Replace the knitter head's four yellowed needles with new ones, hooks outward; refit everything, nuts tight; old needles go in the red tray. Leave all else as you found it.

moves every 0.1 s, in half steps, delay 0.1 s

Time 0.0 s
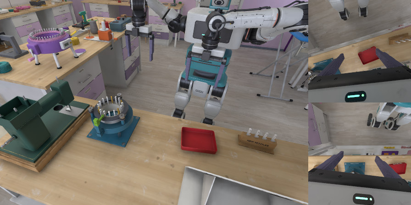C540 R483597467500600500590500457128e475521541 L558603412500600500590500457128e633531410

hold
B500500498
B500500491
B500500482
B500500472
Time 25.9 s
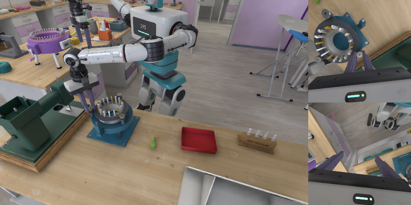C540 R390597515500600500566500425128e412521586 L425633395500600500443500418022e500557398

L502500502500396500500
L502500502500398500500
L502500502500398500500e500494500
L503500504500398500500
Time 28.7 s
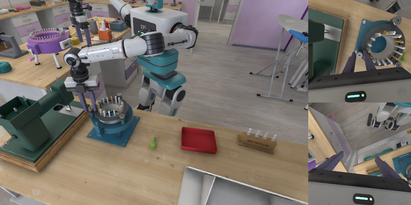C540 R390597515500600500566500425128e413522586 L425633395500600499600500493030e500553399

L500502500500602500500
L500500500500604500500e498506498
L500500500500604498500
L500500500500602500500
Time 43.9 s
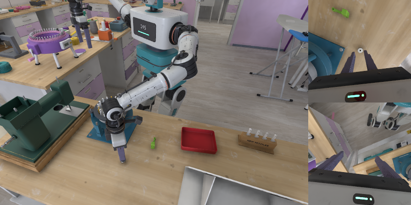C540 R390597515500600500566500425128e412521586 L467655350499600500524500403035e531567384

L503434553502596498500e528466498
L500434551502600498500e518464500
L500430551502600498500
L500432549502600500500
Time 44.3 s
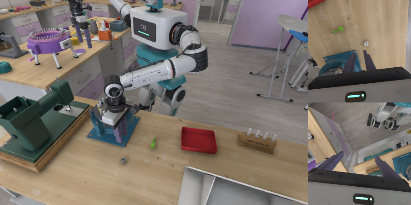C540 R390597515500600500566500425128e412521586 L468637362500600499445499416031e540557384

L498440547502600500500
L495450546502600500500e507480503
L495460544500600500500e498480502
L494470542500600498500e498488502
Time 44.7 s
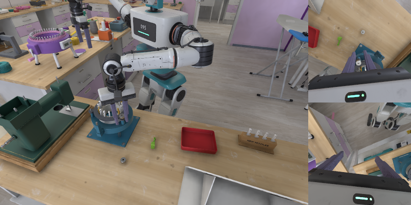C540 R390597515500600500566500425128e412521586 L467625372500600500402500478031e542553384

L492478540502600500500e494494501
L492496538502596500500e492502500
L491516535500586500500e494508499
L496542521500554500500e491516498
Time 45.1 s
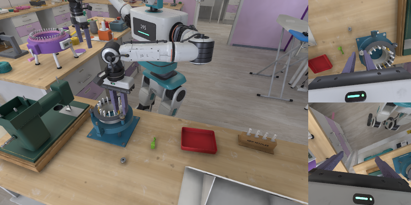C540 R390597515500600500566500425128e413521586 L466622381500600500413500550031e540553384

L500554508502520500500
L500548500
L500532498500498500469
L500514500
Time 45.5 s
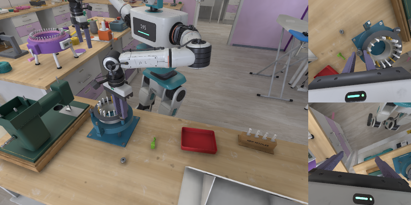C540 R390597515500600500566500425128e412521586 L465632383501600500423500564031e540557384

hold
L500500500
hold
hold
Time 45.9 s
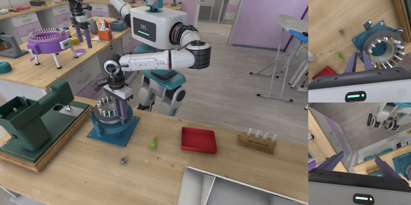C540 R390597515500600500566500425128e412521586 L465633383500600500422500563023e540557384

hold
hold
L500500500500458500500
L498500500500414500500e498498500
L500500500500400500500
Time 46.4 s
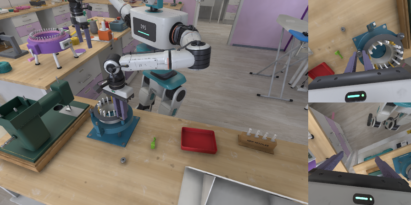C540 R390597515500600500566500425128e412521586 L465633383500600500406500535022e540557384

L500500500500400500500e502490502
L500500500500400500500
L500500500500400500500
L500500500500398500500
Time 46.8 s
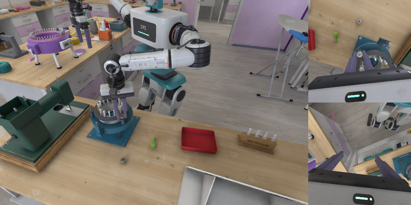C540 R390597515500600500566500425128e413522586 L465633383500600500408500461022e540556384

L500500500500398500500e498494500
L502500500500400500500
L502500500500400500500
L502500500500398500500e498496500
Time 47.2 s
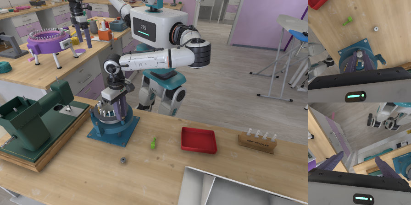C540 R390597515500600500566500425128e413521586 L465633383500600500462500408022e540556384

L502500502500398500500
L502502502500400500500
L502502502500400500500e500490502
L502502502500400500500
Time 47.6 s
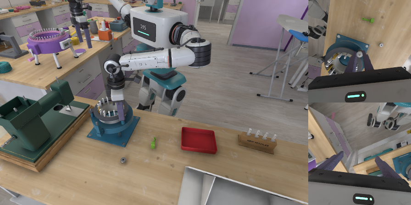C540 R390597515500600500566500425128e412521586 L465633383499600500537500407022e540554384

L502502502500400498500
L502502502500398500500
L503502504500398500500e496494501
L501502504502400500500
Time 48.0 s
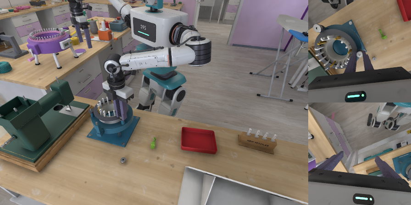C540 R390597515500600500566500425128e413521586 L465633382500600499592500460022e540553384

L501502504502400500500
L501502504502400500500e498490502
L501502504502400500500
L501502504502400500500
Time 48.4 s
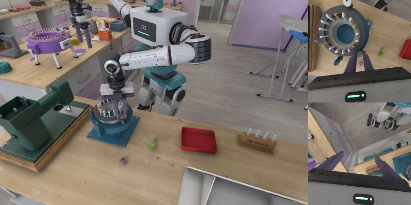C540 R390597515500600500566500425128e413522586 L465633382500600499594500535022e539551385

L499502504502398500500
L499502504502398500500e494494501
L498502502502406500510
L498502502500442500508
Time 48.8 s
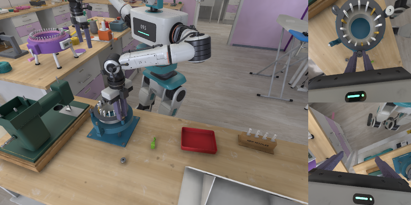C540 R390597515500600500566500425128e413521586 L465633383500600500544500590022e539550385

hold
hold
hold
hold
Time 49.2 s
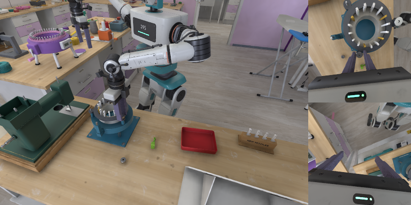C540 R390597515500600500566500425128e413521586 L465633383501600500536500593030e539550385

L500500500500508502500
L500500500500544502500
L500500500500582500500e500500500
L500500500500598498500
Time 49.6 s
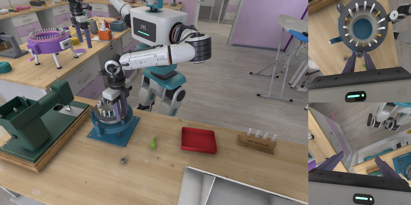C540 R390597515500600500566500425128e413521586 L465633383500600500564500577030e539551385

L500498500500602500500
L500500500500604500500
L500502500500602500500e500500500
L500500500500602500500
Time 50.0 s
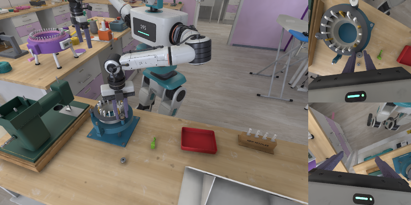C540 R390597515500600500566500425128e413521586 L465633383500600500600500509030e539552384

L500498500500602500500
L500500500500602498500
L500500500500602500500e500502500
L500502500500602500500
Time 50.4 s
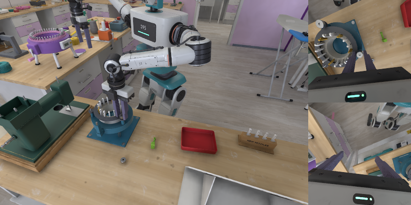C540 R390597515500600500566500425128e413522586 L465633383500600500577500436030e540553384

L500500500500602500500
L500500500500602500500
L500500498500602500500e500498500
L502502500498604500500
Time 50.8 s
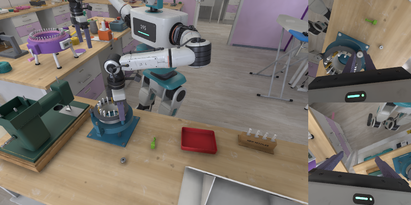C540 R390597515500600500566500425128e413521586 L465633383500600501509501400030e540555384

L500500500498604500500
L500500500500602500500
L498498500500602500500e500500500
L500500500500602500500
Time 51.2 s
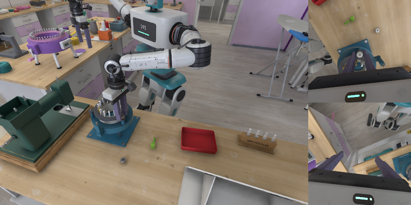C540 R390597515500600500566500425128e413521586 L465633383500600500436500423030e540556384

L500500500500602500500
L502502500500602500500
L500500500500602500500e500500500
L500500500498602500500
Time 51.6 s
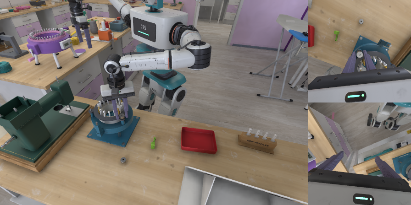C540 R390597515500600500566500425128e412521586 L465633383500600501400500491030e540557384

L498498500498596500500
L500500500500558500500
L500500500500520500500
hold
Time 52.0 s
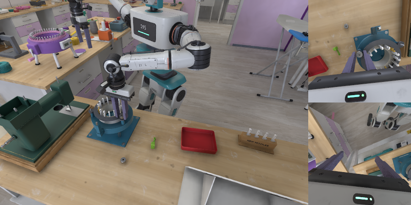C540 R390597515500600500566500425128e412521586 L465633383500600500407500537030e540557384

L500500500500500500470
hold
hold
hold
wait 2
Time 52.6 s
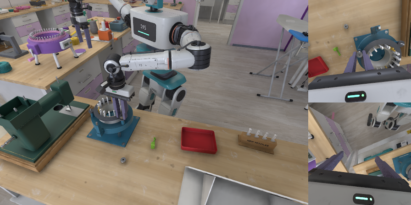C540 R390597515500600500566500425128e412521586 L465633383500600500407500537023e540557384

hold
hold
L500500500500456500500e498494500
L500500500500412500500
L500500500500398500500e502492502
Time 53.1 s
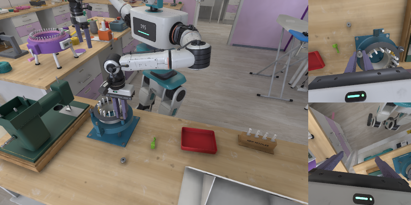C540 R390597515500600500566500425128e412521586 L465633383500600500400500505022e540557384

L500500500500398500500
L500500500500398500500
L500500500500398500500e500496500
L500500500500398500500
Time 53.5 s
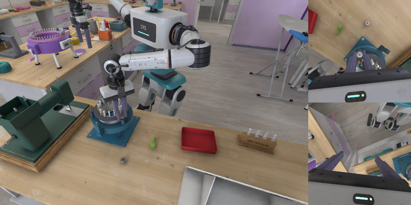C540 R390597515500600500566500425128e413521586 L465633383500600500426500433022e540556384

L500500500500396500500
L500502500500396500500e502492502
L502502502500398500500
L502502502500398500500
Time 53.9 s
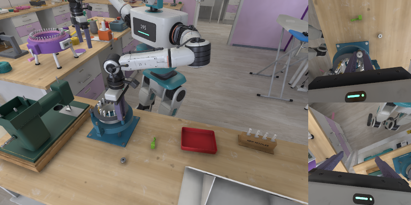C540 R390597515500600500566500425128e413522586 L465633383500600500495500400022e539555384

L502502502500398500500e500496500
L500502502500398500500
L500502502500398500500
L500502502500398500500e500492502
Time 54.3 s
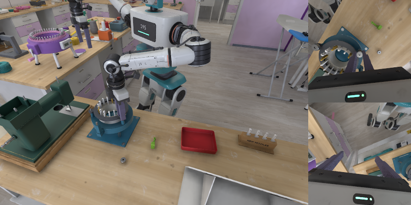C540 R390597515500600500566500425128e412521586 L465633383500600500567500426022e539554384

L500502502500398500500
L500502502500398500500
L500502502500398500500e498494500
L500502502500398500500
